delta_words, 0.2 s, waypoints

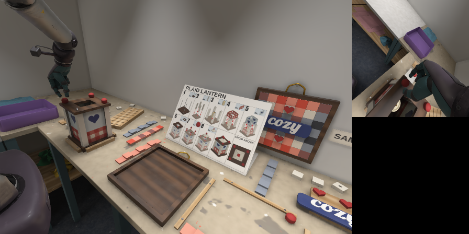R -490 230 707, 17 98 -7, -90 18 40, 22, tips 15 21 125, 15 72 125, 7 43 74, -10 40 66, -21 39 59. Base. Camera 466, 2 41 91, 100 -4 0

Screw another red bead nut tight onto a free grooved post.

R up 1 away 1 tipnear 1 ccw 37 tipleft 2 open 1t500500499i500500501m500500500r500500500l501500500 B500500500
